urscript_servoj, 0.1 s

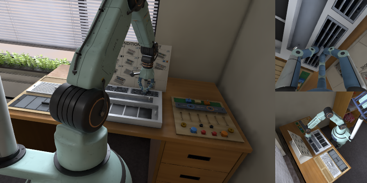R joints 18 29 102 3 42 -19, 443 -154 55, -4 -1 -100, 100 -1 -4, 12, tips 0 -16 146, 10 9 144, -9 9 144. Torso joints 193. Base. Camera -364 -177 562, 84 7 -54, 13 -99 7
servoj([0.3060, 0.4977, 1.7725, 0.0446, 0.7337, -0.3292])
rq_move(233)
set_thumb([0.000, -0.016, 0.146])
set_index([0.010, 0.009, 0.144])
set_middle([-0.009, 0.009, 0.144])
set_torso([0.193])
set_base([0.000, 0.000, 0.0000])

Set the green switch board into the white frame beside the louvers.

servoj([0.3119, 0.4756, 1.7666, 0.0445, 0.7616, -0.3340])
rq_move(219)
set_thumb([0.000, -0.021, 0.146])
set_index([0.016, 0.011, 0.145])
set_middle([-0.016, 0.012, 0.145])
set_base([0.000, 0.000, -0.0001])
